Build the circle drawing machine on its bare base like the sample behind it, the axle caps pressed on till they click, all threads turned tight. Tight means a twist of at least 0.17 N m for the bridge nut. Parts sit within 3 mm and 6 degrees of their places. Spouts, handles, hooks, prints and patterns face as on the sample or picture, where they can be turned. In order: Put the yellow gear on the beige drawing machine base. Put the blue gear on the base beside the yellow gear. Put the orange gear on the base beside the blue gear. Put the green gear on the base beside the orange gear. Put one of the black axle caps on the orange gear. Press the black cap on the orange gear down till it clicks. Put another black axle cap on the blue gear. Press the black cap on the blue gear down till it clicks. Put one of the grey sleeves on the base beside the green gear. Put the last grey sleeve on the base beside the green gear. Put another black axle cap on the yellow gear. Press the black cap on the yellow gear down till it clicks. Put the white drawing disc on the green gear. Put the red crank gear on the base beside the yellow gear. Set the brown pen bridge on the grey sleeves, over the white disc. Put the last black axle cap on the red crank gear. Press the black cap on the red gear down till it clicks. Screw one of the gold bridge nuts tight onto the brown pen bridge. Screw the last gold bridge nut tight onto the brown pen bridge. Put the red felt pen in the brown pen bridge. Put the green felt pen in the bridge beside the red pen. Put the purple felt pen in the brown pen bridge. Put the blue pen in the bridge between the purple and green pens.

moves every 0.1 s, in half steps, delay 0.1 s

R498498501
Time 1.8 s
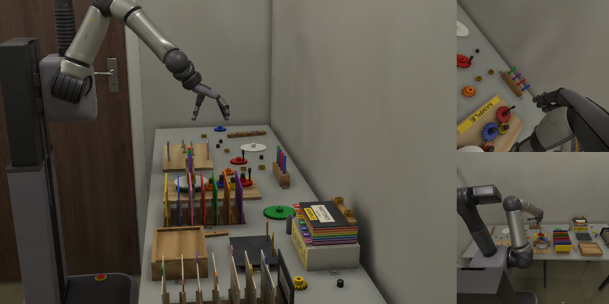C518 R484604668500600500599500512080t513490603i518589604m503590605r489590602e406517687

hold
Ri501500500r500491501
Rm501500500r500464495
Ri502500500m502500500r502447473
Rr502457456
Rr502481464
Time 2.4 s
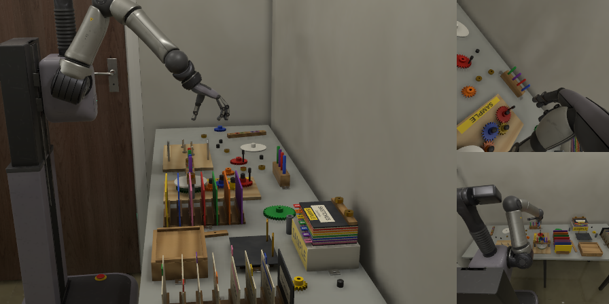C518 R484604668500600500599500512080t513490603i519589604m504590605r489553596e406517687

Rr501496482
Rr500499494
Rr500500495
B500497500
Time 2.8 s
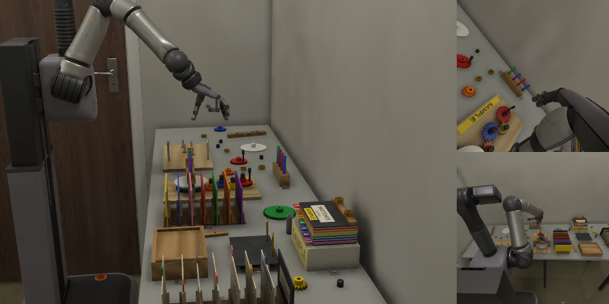C518 R484604668500600500599500512080t513489603i520589604m505590605r492533559e406517687

Rr500501498 B502489500
R500500500 B504477500
B505464501
B506454501
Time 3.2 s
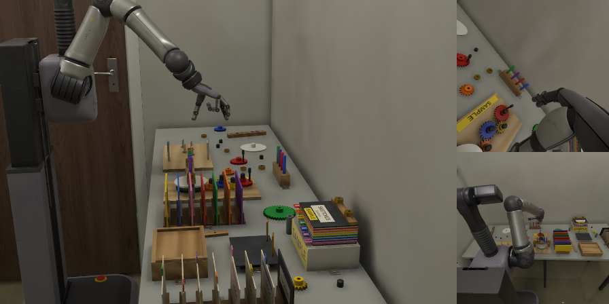C518 R485604665500600500599500512080t513489603i520589604m505590605r491534556e408517683

B508446501
B509440501
B509435501
B509433501
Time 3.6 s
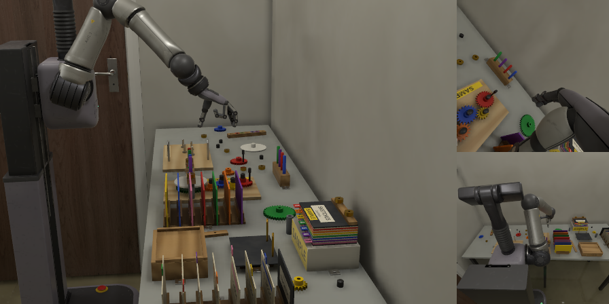C518 R491604643500600500599500512080t513489603i520589604m505590605r491534556e413517662

B510432501
B509435501
B509439501
B508446501
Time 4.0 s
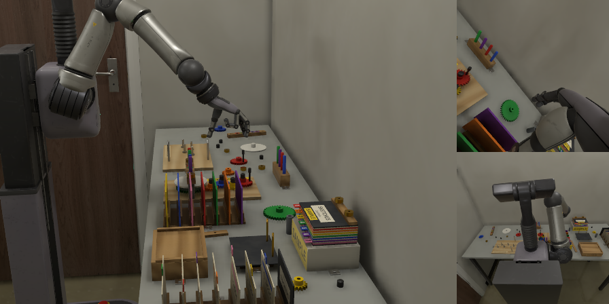C518 R499604615500600500599500512080t513489603i520589604m505590605r491534556e421517635

B507453501
B505463501
B503474501
B502487500
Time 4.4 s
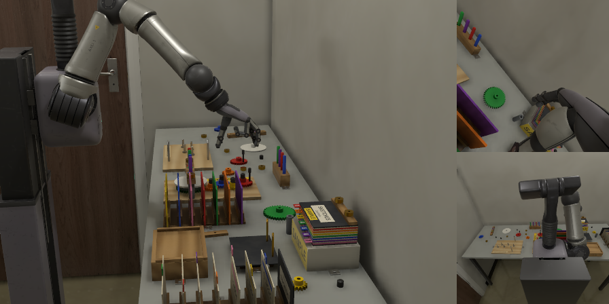C518 R504604596500600500599500513080t513489603i520589604m505590605r491534556e426517615

hold
hold
hold
hold
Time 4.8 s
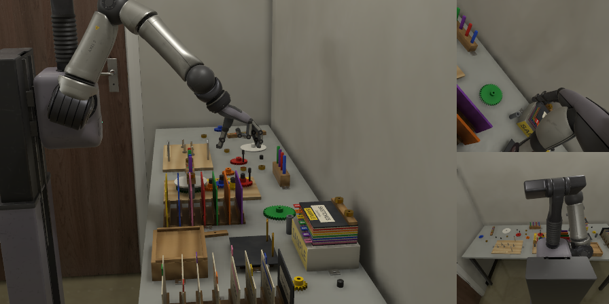C518 R505604593500600500599500513080t513489603i520589604m505590605r491534556e427517612

hold
hold
hold
hold
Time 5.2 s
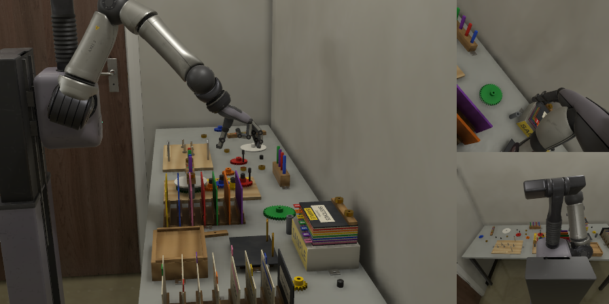C518 R505604593500600500599500513080t513489603i520589604m505590605r491534556e427517612

hold
R501500504500498500500
R505502511502496499500
R509506518502492496500
R515510526504488495500e512502485
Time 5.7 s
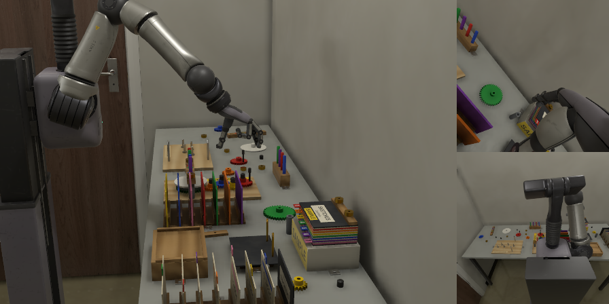C518 R505604593500600500599500514080t513489603i520589604m505590605r491534556e427517612

R518512536506484491500e515504483
R523514542508480490500
R527516552508478487500
R531516556509476485500
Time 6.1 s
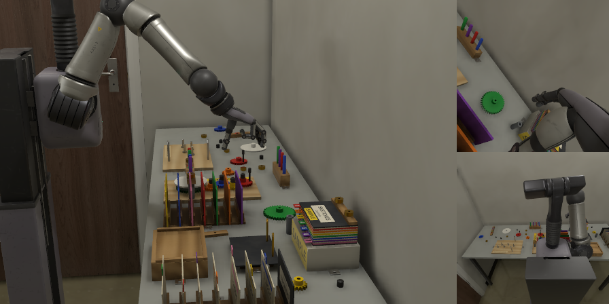C518 R508606598504600503598496521080t513489603i520589604m505590605r491534556e430518609

R535514561510476482500
R538514566511476481500
R540510569512476478500e533518459
R543506570511478474500e534522454
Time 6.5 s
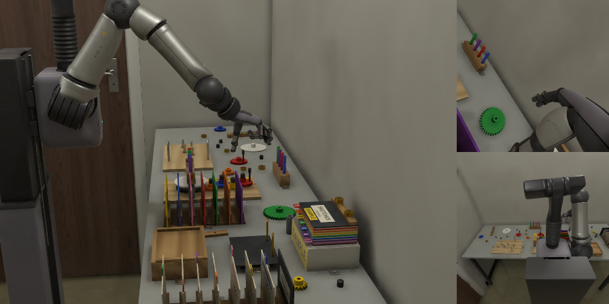C518 R514609608512599510593486533080t513489603i520589604m505590605r491534556e434520603

R545502566512480471500e533524445
R548496562511484469500e535528444
R549492557509490470500e536532441
R552486550509494470500e535534439
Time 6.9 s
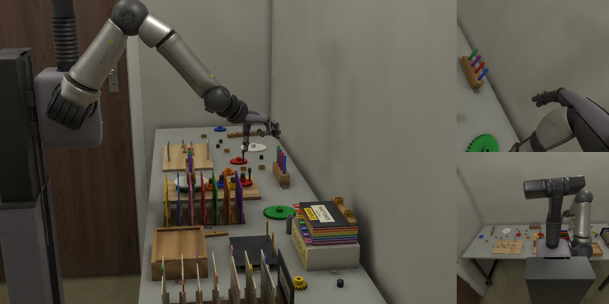C518 R522610619524595518586470542080t513489603i520589604m505590605r491534556e440523596

R551484541508498471500e532538436
R550480529506502472500e530542435
R551478517505508475500e526546433
R551476505503512479500e523548433
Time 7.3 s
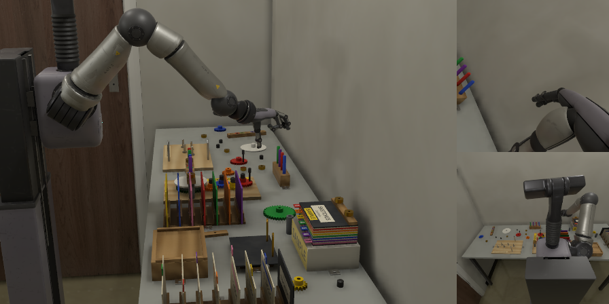C518 R531608626538589523579455542080t513489603i520589604m505590605r491534556e445529586

R551476493502514482500e520550432
R547474481501514487500e516552433
R544474469501516490500e511554433
R541474457500516493500e506554432
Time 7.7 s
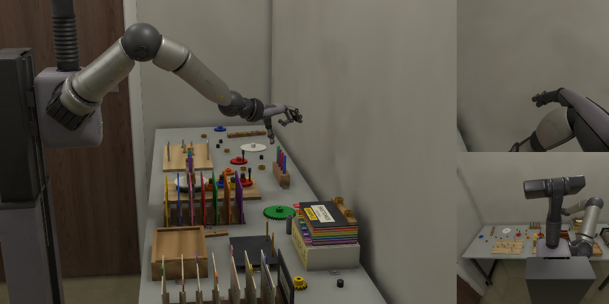C518 R539604626549584522576446536080t513489603i520589604m505590605r491534556e448537575

R541474445499518496500e502554434
R541472431501520497500e498556435
R540468412501522497500e492554436
R541464387499528498500e485552436
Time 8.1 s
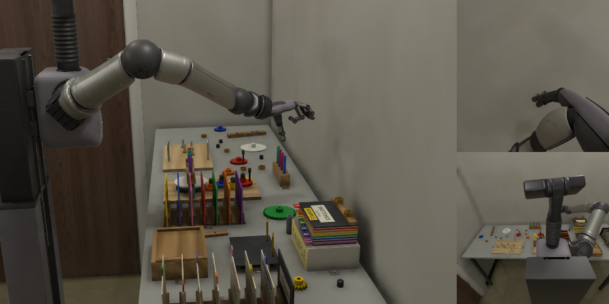C518 R547600618553583517578444528080t513489603i520589604m505590605r491534556e449545565

R539462358500538500500e479548438
R534462321501550504500e471546438
R519470280502564513500e464542437
R494480249502574525500e458538439
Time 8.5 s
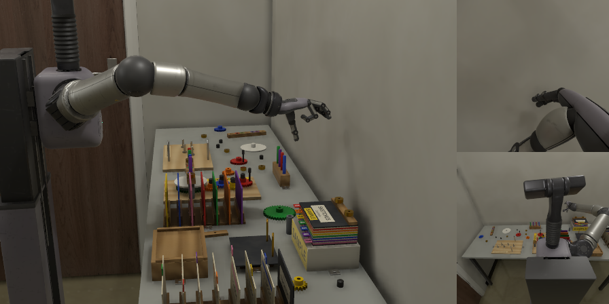C518 R554594596556583507582444512080t513489603i520589604m505590605r491534556e446553555

R463496240505578537500e456532443
R437510260509574544500e456530450
R418520296515566545500
R409526335518556546500
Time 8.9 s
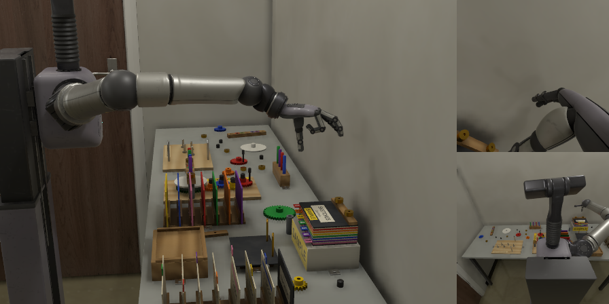C518 R550592555541591489587458475080t513489603i520589604m505590605r491534556e439559545

R409524371520546542500
R414524401520536537500
R425520425519528533500
R436516446516522528500
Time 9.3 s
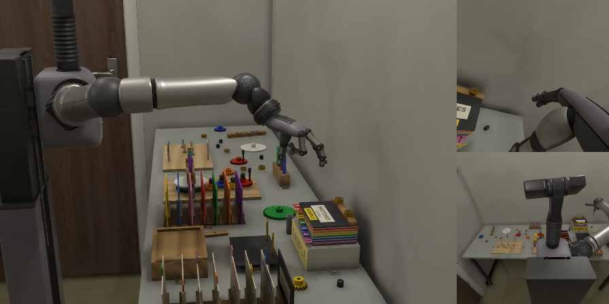C518 R536597531515598492584483448080t513489603i520589604m505590605r491534556e434561540

R452512462511516521500e489512490
R467508479509510513500
R481504489505506508500
R491500497
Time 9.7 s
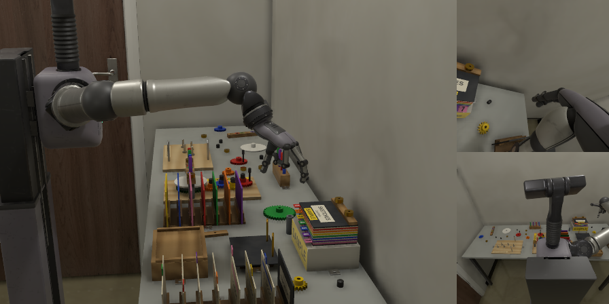C518 R527600524502600499579498439080t513489603i520589604m505590605r491534556e431563538

hold
hold
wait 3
R498496504
hold
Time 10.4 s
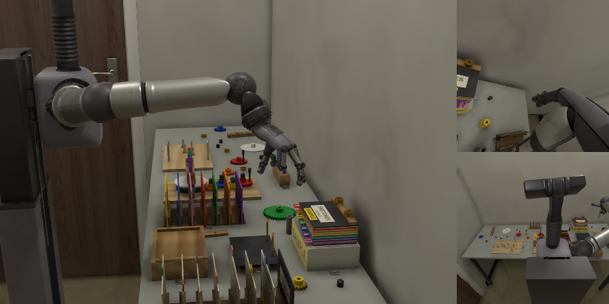C518 R525600523500600500578500438080t513489603i520589604m505590605r491534556e431563538

hold
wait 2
R497502502
R497512502e500516500
R498528501e500532500
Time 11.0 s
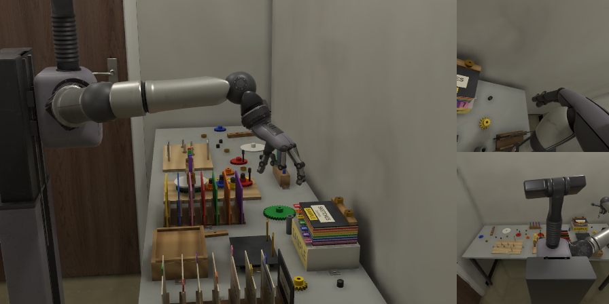C518 R525600523500600500578500438080t513489603i520589604m505590605r491534556e431563538

R499546503e500546500
R501560502e499554498
R499558503e499552498
R498552501e499550498
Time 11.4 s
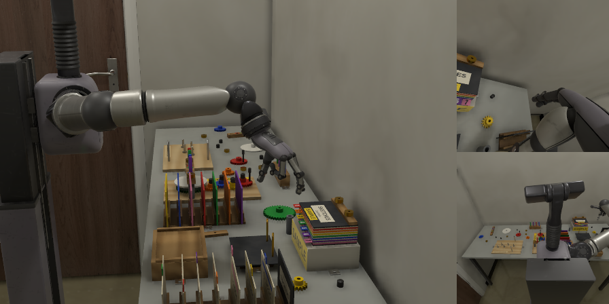C518 R525606523500600500578500438080t513489603i520589604m505590605r491534556e431569538

R498544501e500546500
R498544501e500546500
R499544503e500546500
R499540503e500544500
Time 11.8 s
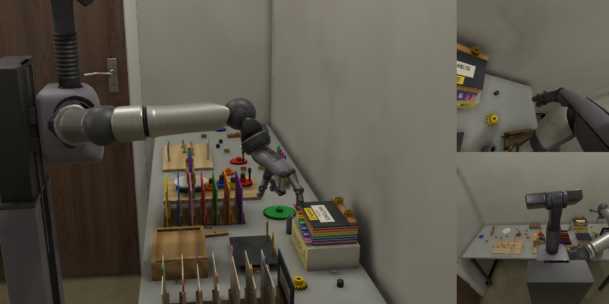C518 R525615523500600500578500438080t513489603i520589604m505590605r491534556e431577538

R499540503e500542500
R498536501e498540501
R498540501e498546501
R498548501e498552501
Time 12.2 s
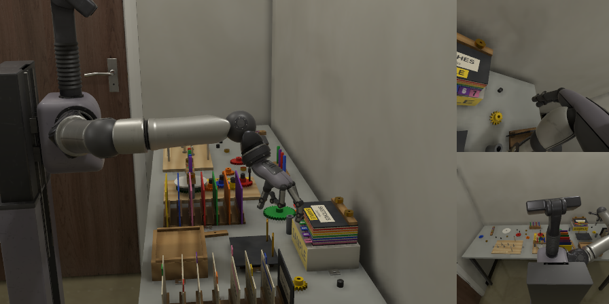C518 R525622523500600500578500438080t513489603i520589604m505590605r491534556e431584538

R498552501e500558500
R499548503e500554500
R499534503e501546502
hold
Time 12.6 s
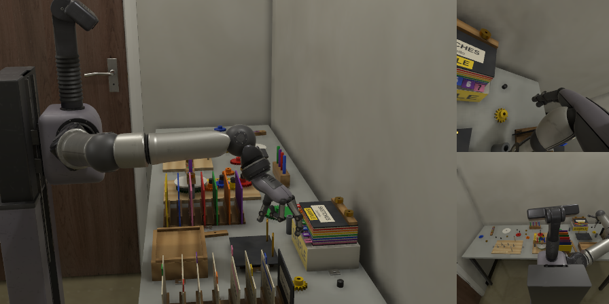C518 R525630523500600500578500438080t513489603i520589604m505590605r491534556e431592538

hold
hold
hold
R500494500t500502501i500497501m500498500
R503490498t500510501i500487501m500490500
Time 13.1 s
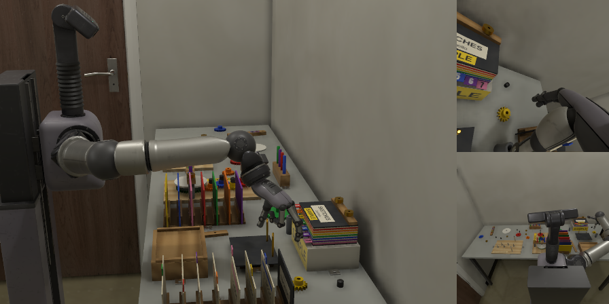C518 R525632523500600500578500438080t513489603i520589604m505590605r491534556e431595538

R508490497t500511501i500486501m500488500
R511496495t500513500i500489500m500488500
R520518490t500512500i500490500m500488500
R525540486t500513500i500489500m500488500
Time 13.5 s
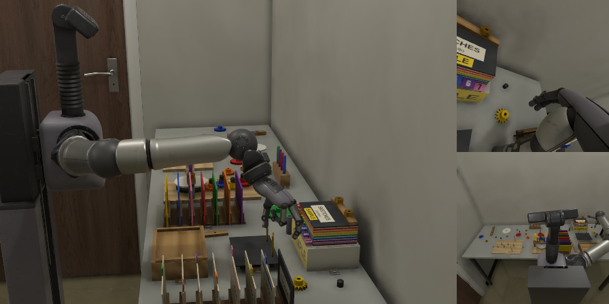C518 R526631523500600500578500438062t513501605i520575606m505578605r491534556e432595539

R530558483t500507500i500496500m500490500
R531564482t500505500i500496500m500495500
R530566483t500504500i500497500
R528566484499498498500t501516497i499490498m500494498r500500498
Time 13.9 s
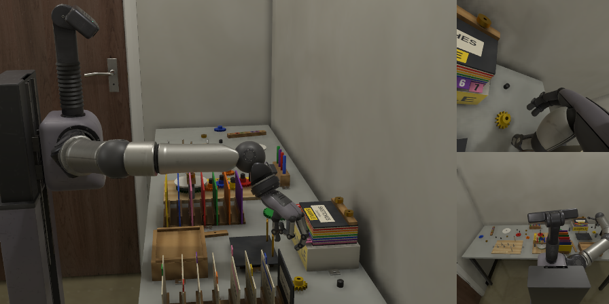C518 R531639520500600500578501438041t513512604i520566606m505565605r491534556e437596542

R523558488t500503500i500497500m500497500r500500499
R515548490t500497500i500502500m500501500r500500501
R511538495m500503501r500500501
R505530497500500500500
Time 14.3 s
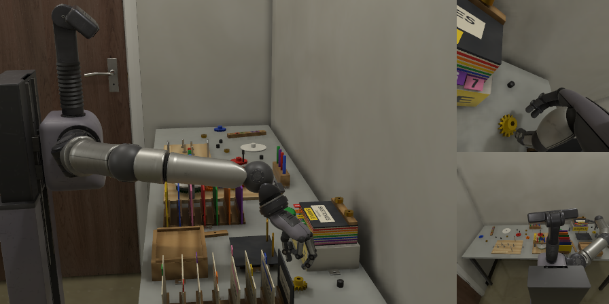C518 R535649517500600500579500439031t513518604i520561605m505562605r492534555e442600545

R502520499
hold
hold
hold
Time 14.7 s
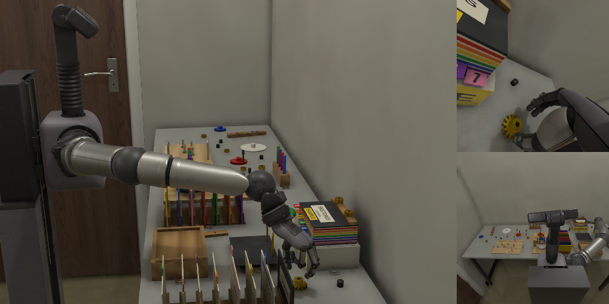C518 R536653517500600500579500439037t513514604i520564605m505564605r491534555e443602546

hold
R499510506t500505500i500495500m500495500
R500522507500502500500
R500534507i500495500m500495500
R501534504t500504500i500495500m500495500
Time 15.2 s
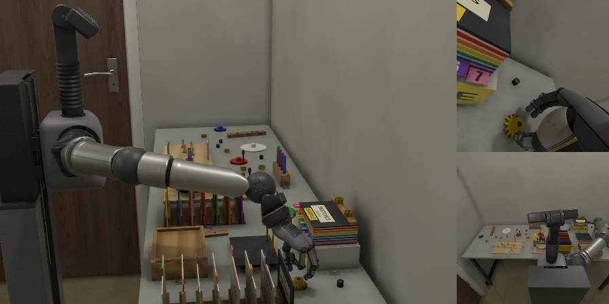C518 R536654517500600500579500438030t513518604i520560605m505561605r491534555e444602546

R499526503i500495500m500495500
Rt500503500i500495500m500495500
Rt500503500i500495500m500495500
Rt500504500i500495500m500495500
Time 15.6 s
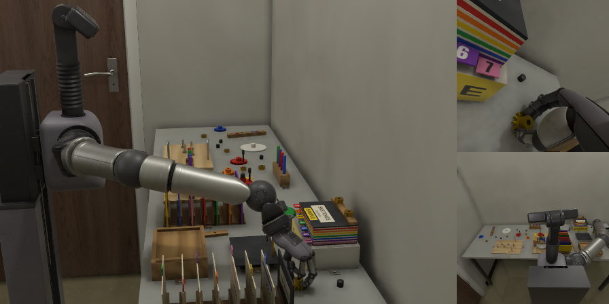C518 R536659518500600500578500438021t513521604i520555605m505555605r491534555e444604546

Ri500495500m500495500
Rt499499500i500495500m500500499
R498490501t500504499i500499499m500498499
R498474501t500509498i500498499m500497499r500500498
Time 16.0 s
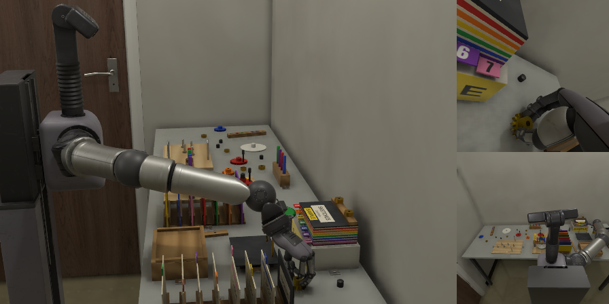C518 R536659518500600500578500438016t513522605i520550606m505551606r491534555e444604546

R498444501t501510498
R498412501t501507498r500500497
R497390502t500506499i499497499m500495498
R497378502r500500498
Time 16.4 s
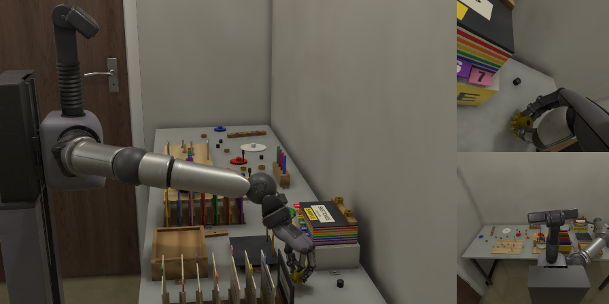C518 R536653517500600500578500438014t513524604i520550606m505552606r491534553e444601546

R498386504r500500498
R498404501
R499434503
R498462501r500501498
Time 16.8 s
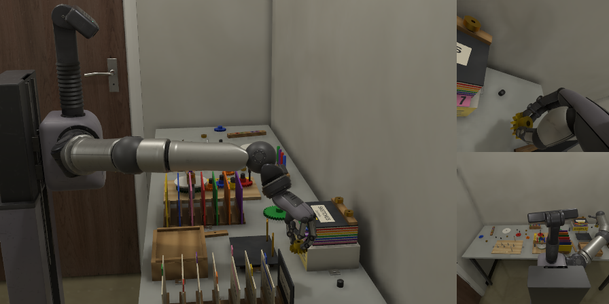C518 R536635518500600500578500438015t513523605i520550605m505551605r492534551e444595548

hold
hold
hold
hold
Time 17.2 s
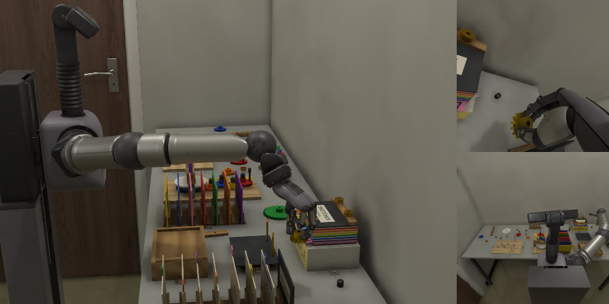C518 R536630517500600500578500438015t513523605i520550605m505551605r491535549e444594549

hold
B500504501
B500511503
R499496506 B500519505
B500527507
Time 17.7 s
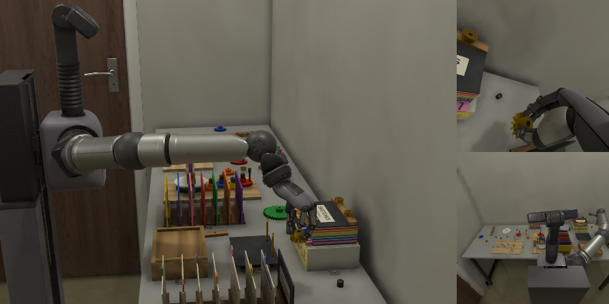C518 R536631519500600501579501438015t513523605i520550605m505551605r491535549e444594551

B500535508
B500542510
B499548512
B499553514
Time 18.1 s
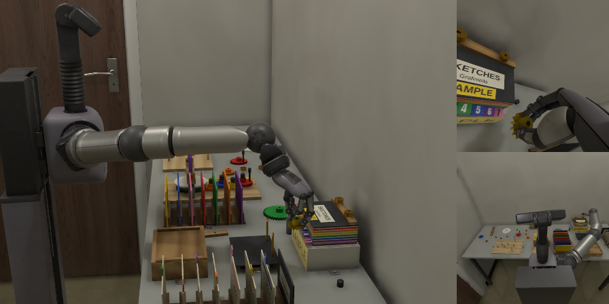C518 R537630537500600500580500440015t513523605i520550605m505551605r491535549e444594566

B499559515
B499564516
B499567517
B499570518
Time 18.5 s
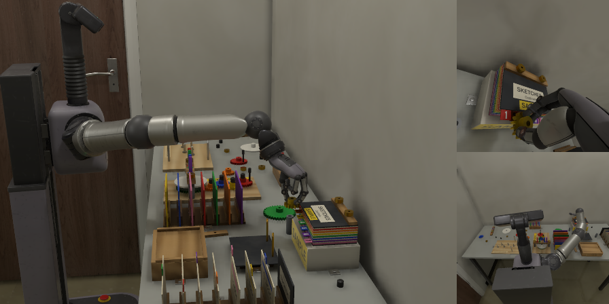C518 R538631568500600500583500444015t513523605i520550605m505551605r491535549e444594593

B499572519
B499574519
B498574519
B498574519
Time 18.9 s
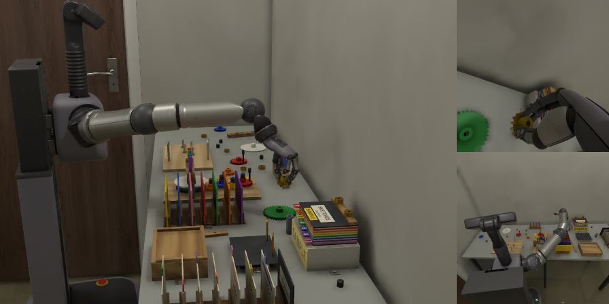C518 R536630607500600500586500448015t513523605i520550605m505551605r491535549e441594627

B499572519
B499570518
B499567517
B499563516
